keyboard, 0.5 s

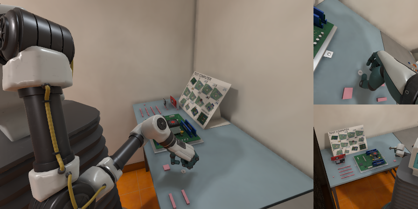R 84 472 438, 0 100 0, 100 0 -9, 17, tips 17 25 106, 17 70 107, 6 43 75, -10 41 66, -21 39 60. Base. Camera 510, -2 41 91, 100 6 0

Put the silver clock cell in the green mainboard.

> f10 s1 x1
